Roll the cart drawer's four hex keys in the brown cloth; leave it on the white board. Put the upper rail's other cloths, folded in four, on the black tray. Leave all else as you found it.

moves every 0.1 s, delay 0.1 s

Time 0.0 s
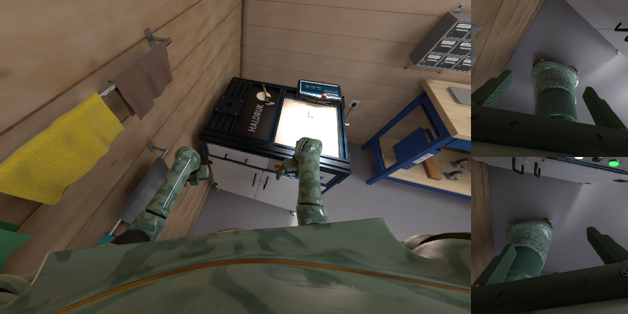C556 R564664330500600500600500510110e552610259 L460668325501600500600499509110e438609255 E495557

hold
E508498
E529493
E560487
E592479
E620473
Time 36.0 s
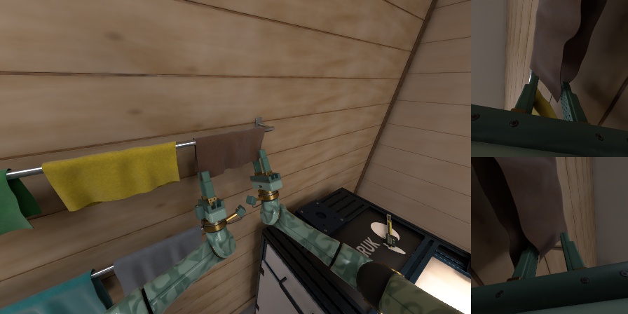C525 R520552372476412541544453423034e580598295 L477557348477412541456547576034e440600273 E489526

R500500501 L500501500
R499501501500500500483 L499501501500500500492
R498501501 L498501502
R499501502500500500491 L498501502500500500492
R499501502 L499501502
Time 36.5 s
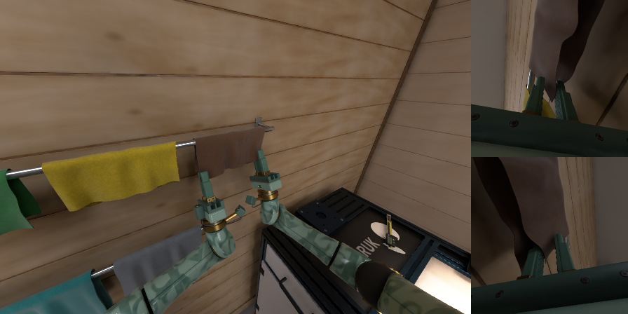C525 R520552373476412541544453423017e579598295 L477557348477412541456547576017e440600273 E489526

R499502501500500500495 L499501502500500500492
R499502501 L499501501
R499501502 L499501501
R499500501 L499501501
hold
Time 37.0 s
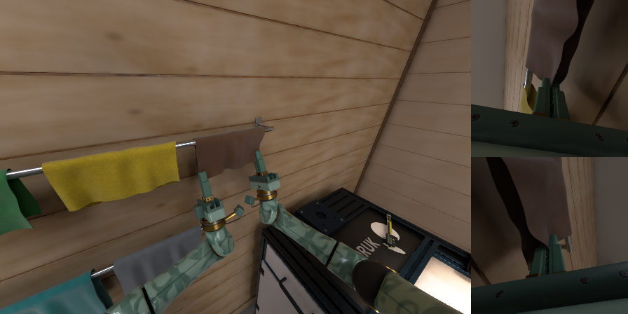C525 R519553374476412541544453423002e578598296 L476558350477412541456547576001e441600273 E489526

hold
hold
hold
R504496493496500498500 L504496493496500497500
R508493487491500495500 L507491486492500495500
R510492482490500494500 L509489482490500494500
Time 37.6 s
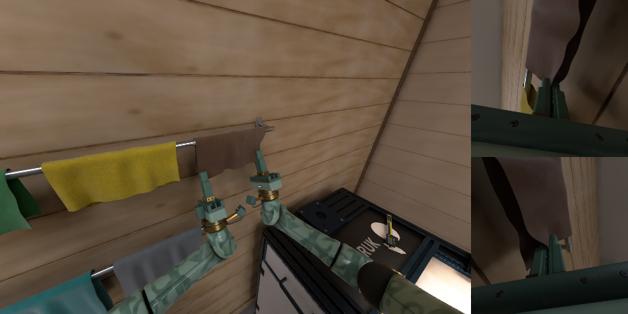C525 R520553373475413543543450425002e581598294 L477558349475413544457550575001e441601272 E489526

R509492482490500494500 L509490483490500494500
R508492484490500494500 L508490485490500494500e502506493
R508491485490500494500 L507489486490500494500
R506486487492500494500 L505484488491500495500
R504480490493501495500 L503479492493500495500
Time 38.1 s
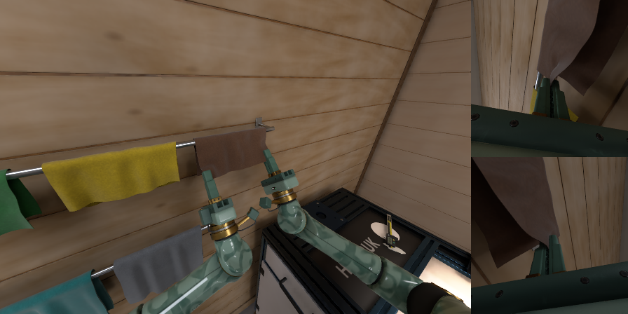C525 R525548364466428561536430438002e597598285 L482552340466428561464570562001e440605267 E489526

R503478492493501496500 L502476494494501496500
R503478493494501497500 L501476495493501496500
R503478493494501496500 L501476495493501496500
R503477492494501496500 L502476494494501496500
R503478492493501496500 L503476494494501496500
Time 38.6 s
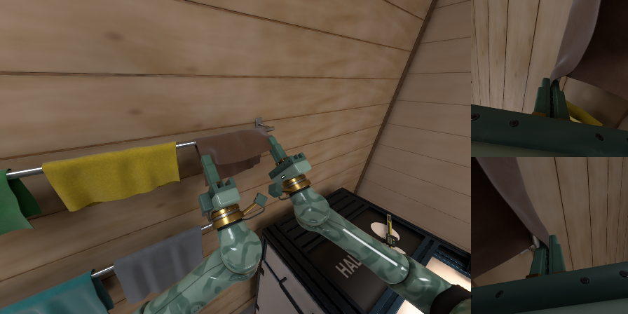C525 R527536361462440570529420447002e603595283 L483539337462440570471580553001e445604268 E489526

R503479493493501496500 L502477495493501496500e513492507
R501479496494501497500 L500477497494501497500e511491508
R499479498495502497500 L497476500495501497500
R498478499495502497500 L497476501495502497500
R498478499494501498500 L497476501495502498500
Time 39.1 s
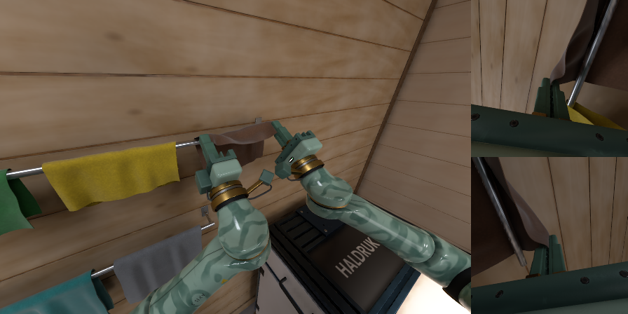C525 R527524358460450577522413456002e610581289 L483526335460451577478587544001e452600272 E489526

R499478499495501498500 L497476500495501498500
R499479499495501497500 L497477500495501497500e509484511
R499478498495501497500 L497477500495502497500e505480515
R498478498495501498500 L496476501495502498500e504478515
R498479499495502498500 L496476501495501498500e505477514
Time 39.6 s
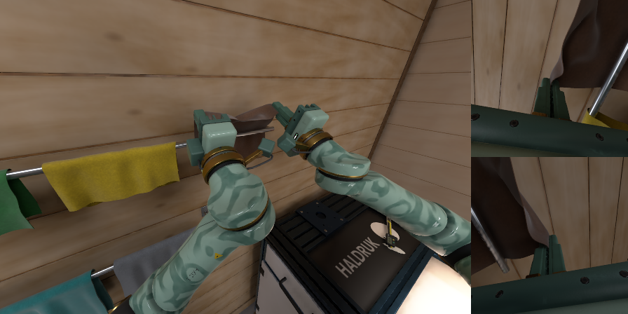C525 R527512358460460583517408464002e611569295 L481513336461460583483592536001e458592278 E489526

R499478499495502497500 L497476500495501497500e506476514
R499476497495502498500 L497476500495502497500e506476513
R498475496495502498500 L496475500495502498500e506475512
R497474496495502498500 L495475500495502498500e506473511
R498474496494502498500 L495475499495502497500e505472510
